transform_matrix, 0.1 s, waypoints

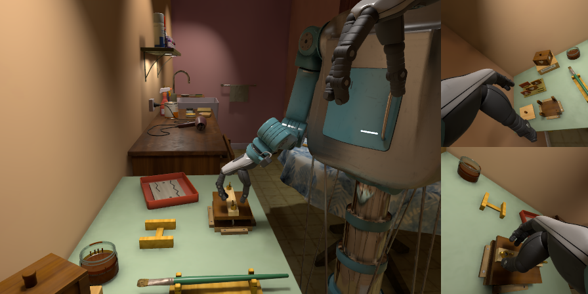R 372 -179 910, -1 0 -100, 63 -77 -1, 39, tips 15 20 124, 24 74 125, 6 74 126. L 445 247 1254, 0 0 -100, -100 0 0, 96, tips 15 12 123, 21 -106 124, 4 -106 125. Base. Camera 766 469 1279, -46 -85 -28, -88 47 1
right matrix: 0.773 0.634 -0.005 0.372 0.634 -0.773 0.003 -0.179 -0.002 -0.006 -1.000 0.910; gripper: 0.039; thumb: 0.015 0.020 0.124; index: 0.024 0.074 0.125; middle: 0.006 0.074 0.126
left matrix: 0.000 -1.000 -0.003 0.445 -1.000 0.000 0.000 0.247 0.000 0.003 -1.000 1.254; gripper: 0.096; thumb: 0.015 0.012 0.123; index: 0.021 -0.106 0.124; middle: 0.004 -0.106 0.125
base: 0.000 0.000 0.000

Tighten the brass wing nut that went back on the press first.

right matrix: 0.540 0.842 0.002 0.371 0.842 -0.540 -0.001 -0.179 0.000 0.003 -1.000 0.911; gripper: 0.025; thumb: 0.015 0.027 0.124; index: 0.024 0.064 0.125; middle: 0.006 0.068 0.126
left matrix: 0.000 -1.000 0.000 0.444 -1.000 0.000 -0.001 0.247 0.001 0.000 -1.000 1.253
